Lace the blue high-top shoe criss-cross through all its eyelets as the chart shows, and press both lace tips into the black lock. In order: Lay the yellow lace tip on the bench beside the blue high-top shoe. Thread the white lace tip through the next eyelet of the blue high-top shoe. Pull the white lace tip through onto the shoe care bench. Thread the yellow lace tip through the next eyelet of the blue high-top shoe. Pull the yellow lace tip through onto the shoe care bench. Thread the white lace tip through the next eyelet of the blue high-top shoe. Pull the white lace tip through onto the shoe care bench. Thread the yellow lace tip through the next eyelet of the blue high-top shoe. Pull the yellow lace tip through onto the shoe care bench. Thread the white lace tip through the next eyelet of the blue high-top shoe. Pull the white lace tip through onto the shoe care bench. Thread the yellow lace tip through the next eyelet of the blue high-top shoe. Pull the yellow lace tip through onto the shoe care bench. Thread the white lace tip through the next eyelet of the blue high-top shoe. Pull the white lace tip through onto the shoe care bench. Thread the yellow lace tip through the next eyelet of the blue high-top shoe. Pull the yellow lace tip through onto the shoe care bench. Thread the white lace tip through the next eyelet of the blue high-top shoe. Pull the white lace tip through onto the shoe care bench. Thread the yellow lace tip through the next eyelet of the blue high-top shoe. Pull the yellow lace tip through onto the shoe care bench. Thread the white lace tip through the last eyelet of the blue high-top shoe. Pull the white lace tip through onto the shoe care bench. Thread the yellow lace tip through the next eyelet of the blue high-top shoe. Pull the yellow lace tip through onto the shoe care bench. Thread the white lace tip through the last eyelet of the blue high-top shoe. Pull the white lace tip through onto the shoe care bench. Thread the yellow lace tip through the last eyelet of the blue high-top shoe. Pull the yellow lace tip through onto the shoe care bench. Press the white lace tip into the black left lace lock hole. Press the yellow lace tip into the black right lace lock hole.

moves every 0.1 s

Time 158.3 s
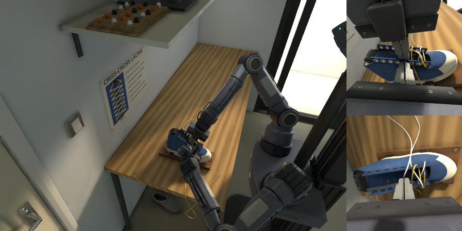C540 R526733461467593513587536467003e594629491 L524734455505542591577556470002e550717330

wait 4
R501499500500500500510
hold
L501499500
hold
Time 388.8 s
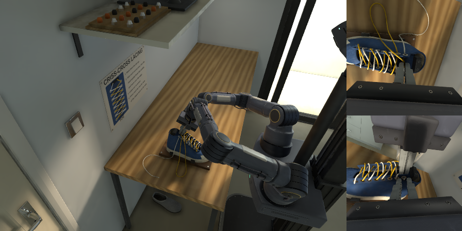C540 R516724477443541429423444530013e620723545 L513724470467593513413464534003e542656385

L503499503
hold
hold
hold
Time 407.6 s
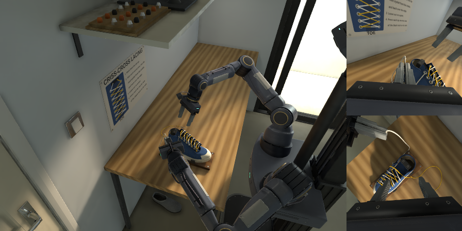C540 R517708477471594482447500585071e601653530 L494713451476523594595488527003e549719332

L511482510513509511500
L512483511512508510500
L512488514510506508500
L512494519507505506500e499513517
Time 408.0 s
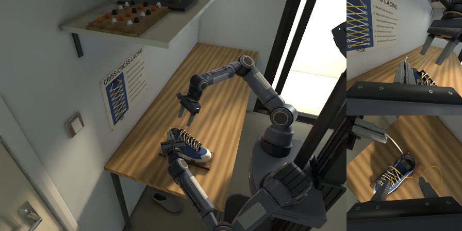C540 R517708477471594482447500585071e601653530 L499707456485504599599497515003e552733340

L512499524504503504500e495501513
L513503527502502502500e491492509
R501500500 L511506524e493494507
L508507518
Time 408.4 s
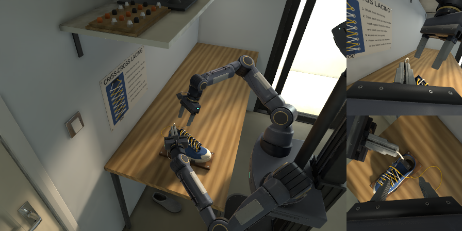C540 R517708477471594482447500585071e600653530 L503708466488500599599500512003e549731344

L505506511
L503504505
hold
hold
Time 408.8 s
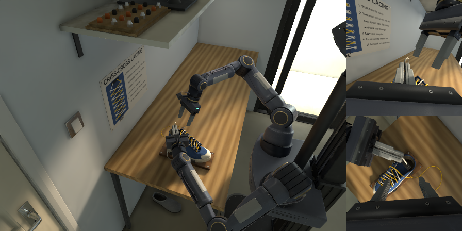C540 R517708477471594482447500585071e600653530 L504710469488500599599500512003e549732345

hold
L501501500
L501503501
L502505502
L502506502
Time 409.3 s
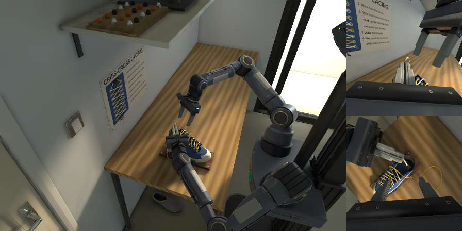C540 R517708477471594482447500585071e600653530 L505712470488500599599500512003e549733346

L501506501
L501506500e501501499
L501505499e500499498
L501506499e500499498
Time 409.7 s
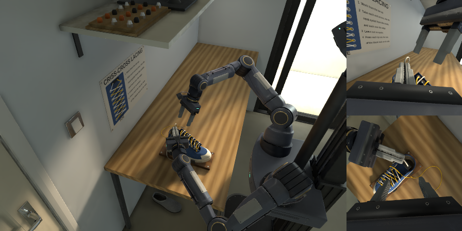C540 R517708477471594482447500585071e600653530 L504713470488499599599500512003e550734346

L501507500
L501508500
L501508500
L501505500
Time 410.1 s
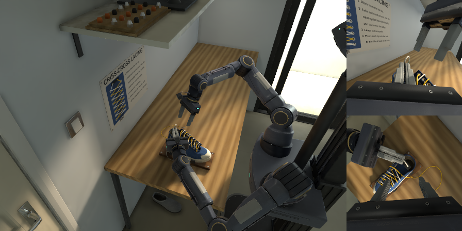C540 R517708477471594482447500585071e600653530 L504715470488499599599500512003e550735346

L501505500
hold
L501503500
L501502500
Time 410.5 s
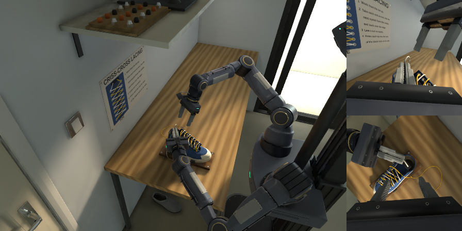C540 R517708477471594482447500585071e600653530 L504715470488498599599500512003e550735346

L501501500
L501500500
hold
hold
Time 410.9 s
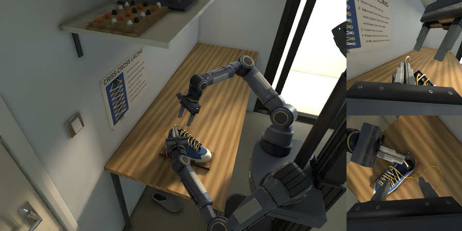C540 R517708477471594482447500585071e600653530 L504715470488499599599500512003e550734346

L501499500500500500515
hold
hold
hold
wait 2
